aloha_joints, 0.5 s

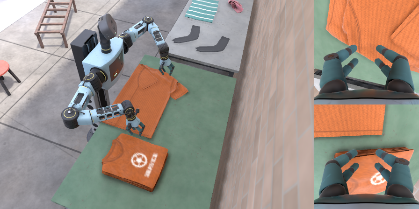R joints 106 90 -109 132 78 -78 44, 395 -328 106, 24 0 -97, 97 -1 24, 40, tips 19 -28 131, 19 28 131, -19 28 131, -19 -28 131. L joints 105 80 -108 134 78 -77 54, 401 274 106, 24 -1 -97, -97 1 -24, 41, tips 19 28 131, 19 -29 131, -19 -29 131, -19 28 131. Torso joints 645. Base. Camera 745 -1084 1366, -19 62 -76, 94 34 4
[1.829, 1.398, -1.888, 2.334, 1.367, -1.348, 0.950, 0.37, 0.019, 0.028, 0.131, 0.019, -0.029, 0.131, -0.019, -0.029, 0.131, -0.019, 0.028, 0.131, 1.857, 1.574, -1.903, 2.312, 1.370, -1.362, 0.773, 0.35, 0.019, -0.028, 0.131, 0.019, 0.028, 0.131, -0.019, 0.028, 0.131, -0.019, -0.028, 0.131, 0.645, 0.000, 0.000, 0.000]

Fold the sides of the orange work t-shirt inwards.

[1.784, 1.127, -1.853, 2.025, 1.486, -1.344, 0.896, 0.41, 0.019, 0.031, 0.131, 0.019, -0.031, 0.131, -0.019, -0.031, 0.131, -0.019, 0.031, 0.131, 1.834, 1.383, -1.901, 2.183, 1.449, -1.376, 0.822, 0.34, 0.019, -0.028, 0.131, 0.019, 0.027, 0.131, -0.019, 0.027, 0.131, -0.019, -0.027, 0.131, 0.645, 0.000, 0.000, 0.000]
